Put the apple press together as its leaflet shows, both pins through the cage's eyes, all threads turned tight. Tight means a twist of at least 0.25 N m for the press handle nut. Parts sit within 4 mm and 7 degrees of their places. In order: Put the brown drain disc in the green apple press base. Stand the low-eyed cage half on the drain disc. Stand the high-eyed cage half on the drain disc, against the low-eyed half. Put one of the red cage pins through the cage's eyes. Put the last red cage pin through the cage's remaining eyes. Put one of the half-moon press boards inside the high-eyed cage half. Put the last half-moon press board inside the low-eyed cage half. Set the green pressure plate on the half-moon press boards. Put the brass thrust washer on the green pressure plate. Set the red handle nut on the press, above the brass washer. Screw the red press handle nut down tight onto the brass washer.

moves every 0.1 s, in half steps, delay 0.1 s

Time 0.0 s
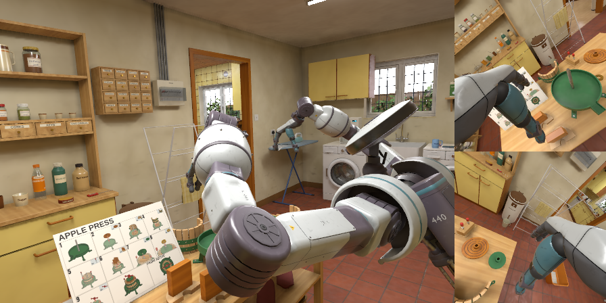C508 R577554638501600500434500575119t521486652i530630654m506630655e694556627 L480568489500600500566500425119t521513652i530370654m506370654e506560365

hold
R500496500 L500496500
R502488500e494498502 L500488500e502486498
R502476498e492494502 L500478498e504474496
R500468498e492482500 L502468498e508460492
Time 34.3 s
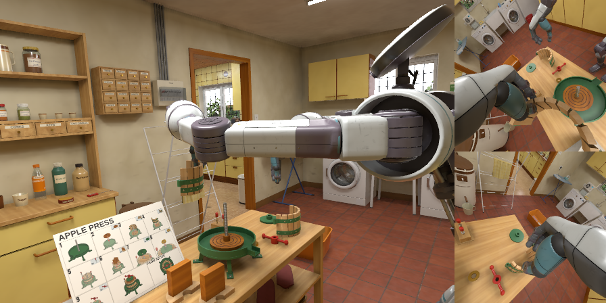C508 R556582585498600495517505598038t521529653i534588654m509588654e651518617 L465558567486598487429481432004t523456653i534432655m509432654e488520457

R529498512498564498500t500501500i500499500m500499500e479416485 L503498476502434500500e490496425
R532500510498564498500t501508498i500497499m500496499e481418483 L503500476500434498500t503466486i495518492m499513494e494496430
R529496512498562500500t500501500i500499500m501500500e487416479 L501496476500432498500e496490436
R529500512496562500500t500503500i500498500m500499500e489418477 L501500476500432500500e497492442
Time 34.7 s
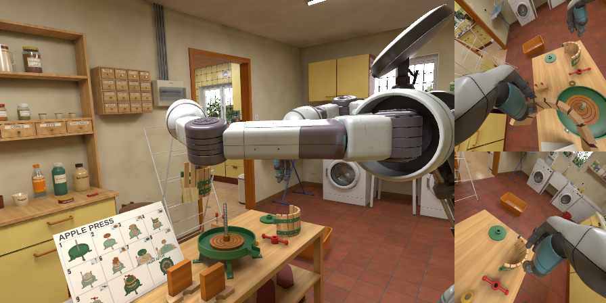C508 R562582588495600496560506580031t522533653i534584654m509584654e648501614 L466557562494598483470482406004t523456653i534432655m509432654e485519442

R529500512498564500500t499496501i500501501m500501501e495438482 L503498476500434500500e499490448
R531500512498564500500e506476496 L503498474500434498500e501488454
R531508512498564500500e516506507 L503498474500434498500e500488460
R529520512498564500500t500499500e519522515 L503498476500434500500e502490470
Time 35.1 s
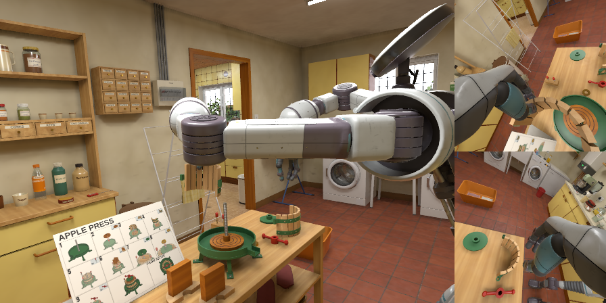C508 R568582590492600498589508544031t521533653i534584655m509584654e647489611 L467558557504598482519482403004t523456653i532431655m509431654e485517430

R529534512498562502500e521526513 L503498478498434500500e501490478
R529550512498562502500 L503498476498434498500e501488486
R529564512498562502500 L503498474500434498500e501492490
R530580510498562502500 L503508474500434498500e500498494
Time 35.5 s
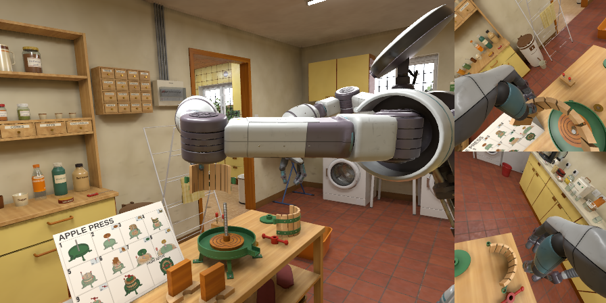C508 R575589592490600501600510499032t521532653i534584655m509584655e652495614 L468558552512598486562482424004t523456653i532431655m509432654e485515424

R528586510500562502500e535568520 L503522474498434500500e500498500
R528590510500558502500e537572518 L503556474498436498500e500510504
R526584509500550502500 L503590478498440498500e500526508
R516562507500532502500 L503612482498452498500t502467485e499536510
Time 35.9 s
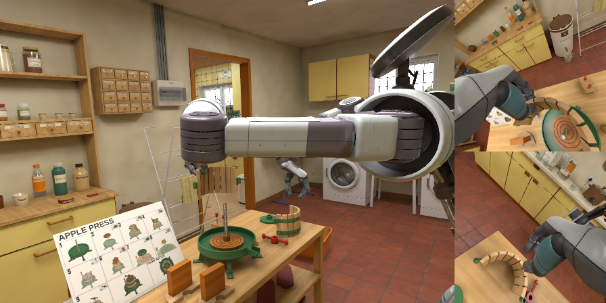C508 R581607594491599505588511455032t521532653i534584655m509584655e659508618 L468564546517598494591482462004t523456653i532432655m509431654e485516423

R508544502500516500500 L501620486498464498500e499540510
R502524498 L501618486498472498500e499542510
L501604490500476500500e499538510
L502578494500484500500e500530508
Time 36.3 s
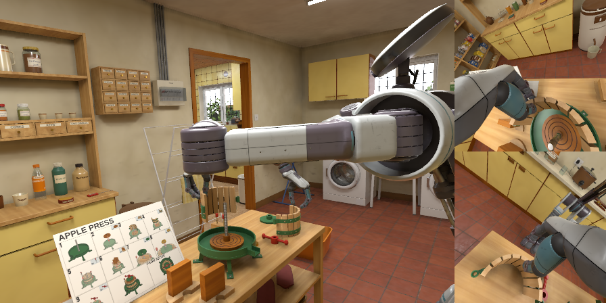C508 R583617595492599507580511441032t521532653i534584655m509584655e661514619 L469589543519598498598481491004t522456653i532432655m509431654e485524425

L502550498e502520504
L502520500
hold
R502504498
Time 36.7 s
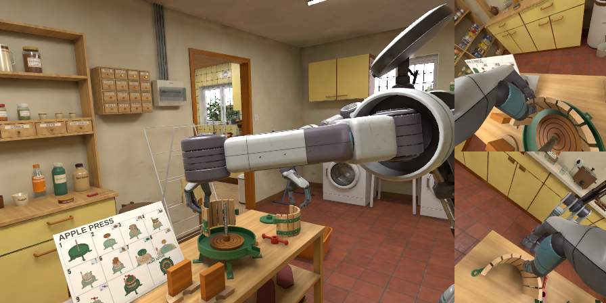C508 R583617596491599507580511441032t521532653i534584655m509584655e661514619 L469601542518598500598482498004t522456653i532432655m509431654e485529426

hold
hold
hold
L500516498504498500500
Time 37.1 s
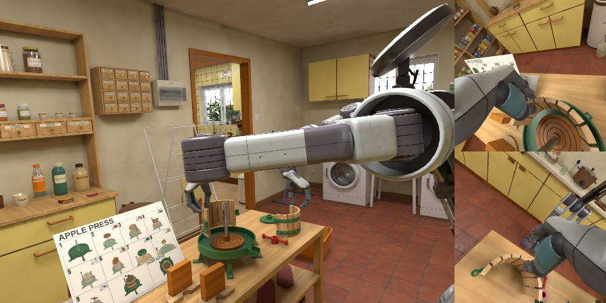C508 R583617595491599507580511441032t521532653i534584655m509584655e661514619 L469601542518598500598482498004t522456653i532432655m509431654e485529426

L502534496508498500500
L504548494510498503500t501467485
L504544494510498503500
L511534491
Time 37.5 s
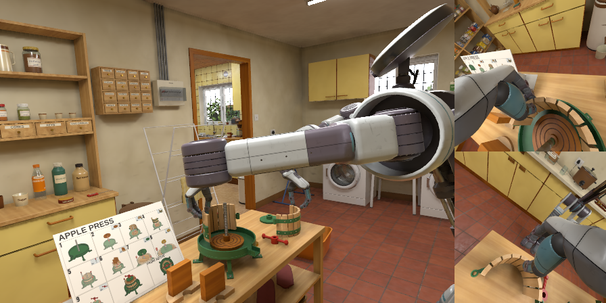C508 R583617595491599507580511441032t521532653i534584655m509584655e661514619 L469608542517598504599483498004t522456653i532432655m509431654e486532424

L517518487
L515510489502500500500e501498488
L509506490
L504502496
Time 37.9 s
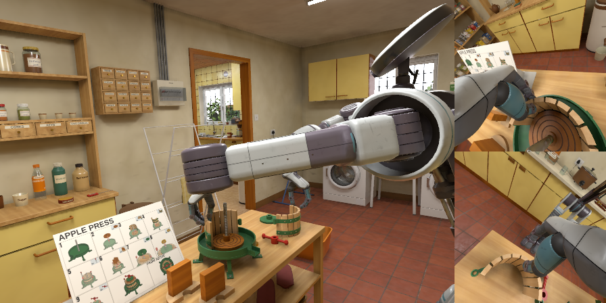C508 R583617595491599507580511441032t521532653i534584655m509584655e661514619 L472613540516598506599484498004t522456653i532432655m509431654e486534421

hold
hold
L502500498500498498500
hold
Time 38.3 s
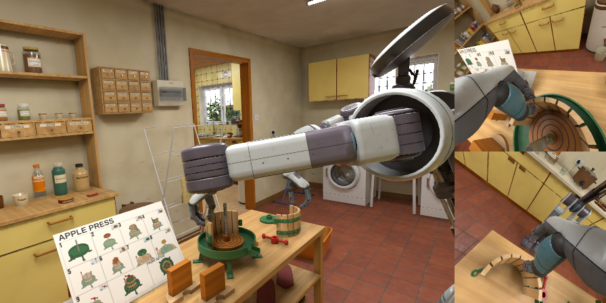C508 R583617595491599507580511441032t521532653i534584655m509584655e661514619 L472614539516598507599484498004t522456653i532432655m509431654e486534421

L502502498
hold
hold
hold
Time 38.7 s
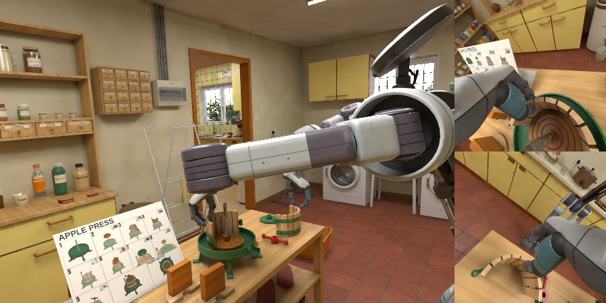C508 R583617595491599507580511441032t521532653i534584655m509584655e661514619 L473614539516598507599484499004t522456653i532432655m509431654e486534421

Lt500467486i498517493
R500510500t500503500i500495500m500496500 L500502500500500500500t500483494i499509497m499507497
R500526498500500502500t500505500i500494500m500495500 Lt500499500i499500500m500501500
R500542498500498502500i500494500m500495500 L500500500t500501500i499499500m500499500
R500548498t500504500i500494500m500495500 L498500498
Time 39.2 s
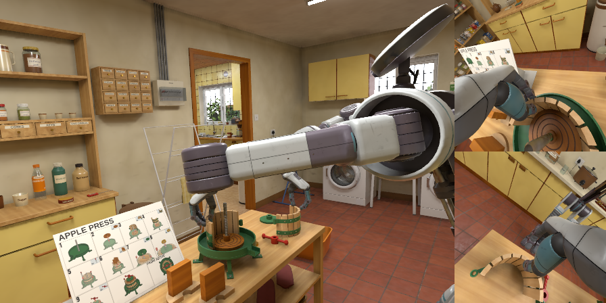C508 R583620595491599507580511441026t521534653i534580655m509581655e661516619 L473614539516598507599484499006t522458653i533432655m509431654e486534421

R498544498t500503500i500494500m500495500 Lt500499499i500499500m500499500
R500536500t500504500i500493500m500495500 Lt500500499i500499500m500499500
R500524502t500504500i500493499m500495499 L500488500t500503500i499494500m500494500
Rt500504500i500493499m500495499 L500468502t499507500i500490500m500490500
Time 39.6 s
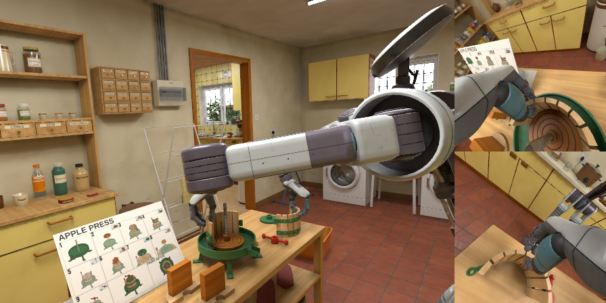C508 R583629595491599507581512442015t521539653i534573655m509575655e659521619 L473614539516598507599484499009t522460653i532430655m509430654e486534421

Rt500504500i500498499m500495500 L503448512t499509500i501490500m500490500
Rt500499500 L506434528t499505500e495474522
Rm500499501 L510432539t500501500e494472534
Rt501513496i498493498m500496497 L508442538t500498500
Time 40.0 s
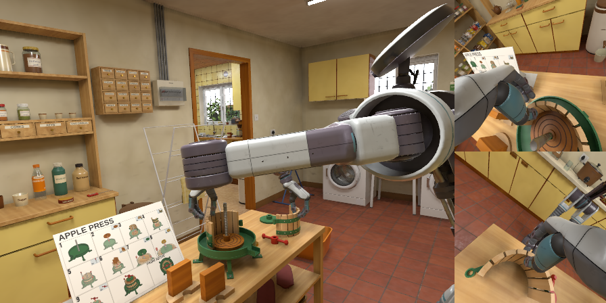C508 R583631595490599507580512442008t522541654i534570654m509570655e659522619 L473604542516598507599484499028t521468653i533419655m509419654e486531422

R500500500t503527491i497487496m499490494 L506462528
Rt504535486i496483494m499485492 Lt500499500
Ri497484493
Ri497483493
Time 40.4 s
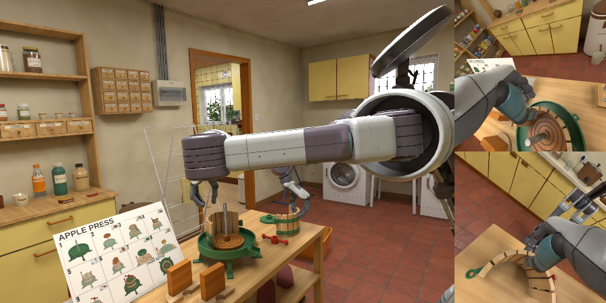C508 R583631595490599507580512442004t521543653i533568654m509569654e659522619 L475595548516598507599484499027t521466653i533419655m509418654e485528428

hold
Lt500501500i500497500
Lt500511502i499485502m499508495
Lt500528503i495469502m498525471
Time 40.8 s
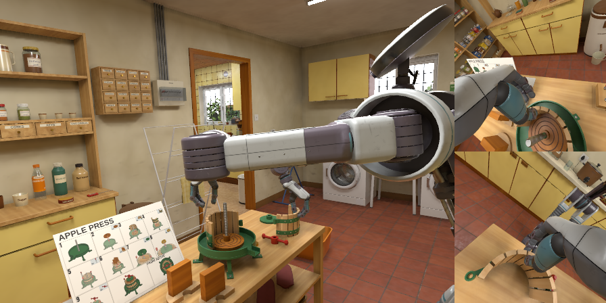C508 R583631595491599507580512442004t521544653i534567654m510569654e659522619 L475595547516598507599484499027t521466653i533418655m509418654e485528428

Lt500536501i490461499m499527451
Lt500535497i491470496m501514456
Lt500522495i493483495m501501472
Lm501500487
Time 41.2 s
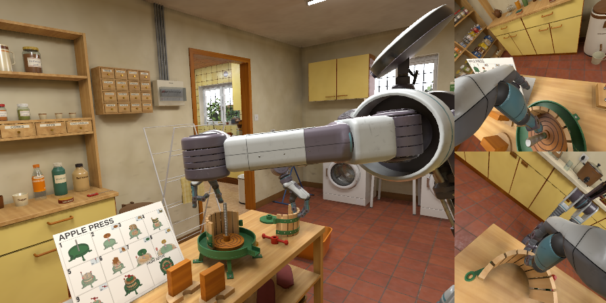C508 R583631595490599507580512442004t521544653i534567655m510569654e659522619 L475595547516598507599484499070t521502655i524377655m508446607e485528428

Lt500505499m500501493
Lm500501496
hold
Rt505533486m497485492
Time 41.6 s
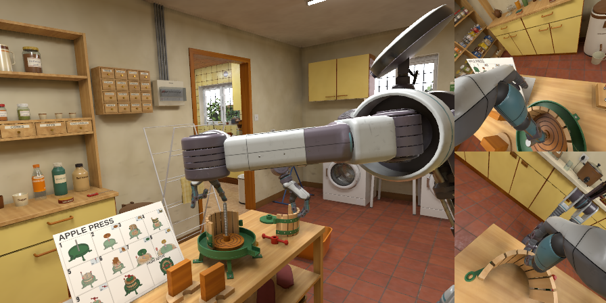C508 R583631595490599507580512442004t521544653i534567655m510569654e659522619 L475595547516598507599484499084t521514652i521374654m508446593e485528428

hold
hold
hold
hold
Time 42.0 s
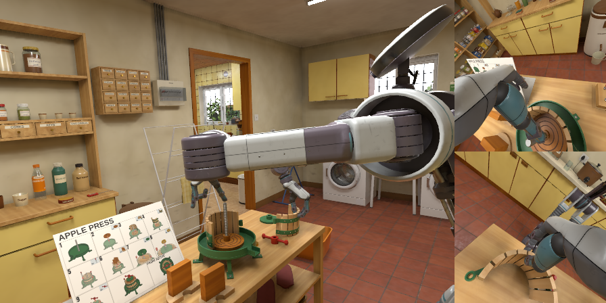C508 R583631595490599507581512442004t521544653i534567655m509569654e659522619 L475595547516598507599484499084t521514652i521374654m508446593e485528428

hold
hold
hold
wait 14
R500498500 L500496500
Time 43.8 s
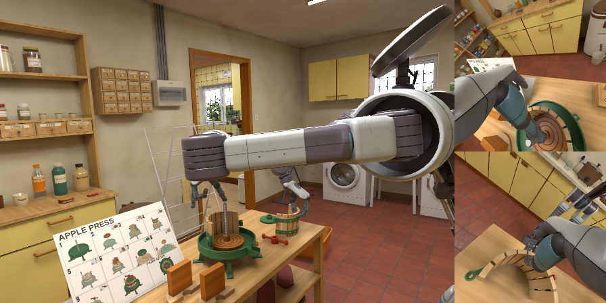C508 R583631595490599507580512442004t521544653i534568655m509569654e659522619 L475595547516598507599484499084t521514652i521374654m508446593e485528428

R498478498 L500478500
R494456494 L500456500
R477432477e486462495 L496432498
R460422458500502500500e472458492 L488416491500500502500
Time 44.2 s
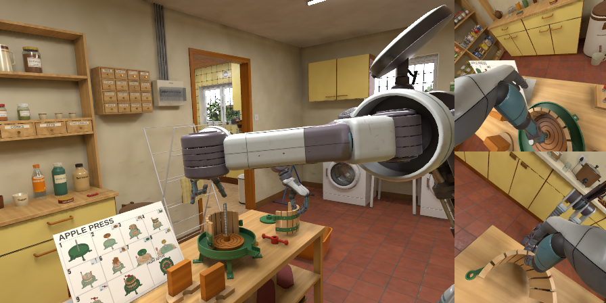C508 R582625594491599507580512442004t521544653i534568655m509569654e660520619 L475589548516598507599484499084t521514652i521374654m508446593e485527427

R445418445e457460488 L469412476500500504500e501462480
R439422439500502500500e451466485 L448428461496500506500e502466470
R433424436e445466481 L429444452496498508500e504474462
R432434432500502500500e437472477 L419466445495498510500e504488456
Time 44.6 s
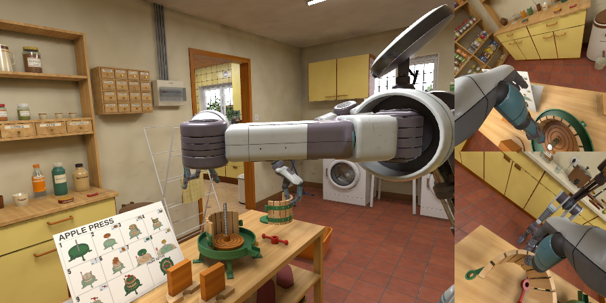C508 R570607582491599507580512441004t521544653i534568655m509569654e651511616 L466572542512599505599488500084t521514652i521374654m508446593e485519423

R428446428500504500500e429478472 L413476441495500512500e505492452
R424456424e426484468 L415480441495500512500e507494454
R422470422500502502500e420492464 L423482446495500510500e506496462
R418482419500502502500e416498457 L432482454497500510500e506496468
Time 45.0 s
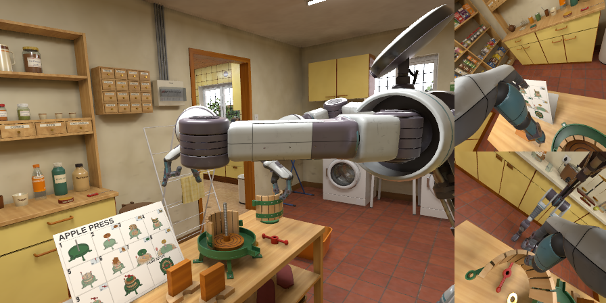C508 R555597566491599507579511439004t521544653i534568655m509569654e636507610 L448567530505600502600495500084t521514652i521374654m508446593e486517414

R418494419500504502500e414506453 L450490465498500508500
R418496419e417506449 L467490478498500506500
R420498419500502502500t506532487i496483492e417510443 L485498489
R420498419500502502500e419512439
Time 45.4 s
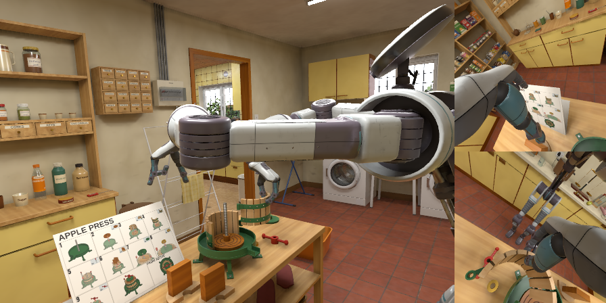C508 R537596549492599508577511438004t521544653i534568655m509569654e617507600 L438564523501600500600499500084t521514652i521374654m508446593e487517409

R418496419500504502500e421510436 L500498500
R420502417e426520434
R424500424e437546440
R434500434500502504500e451570451
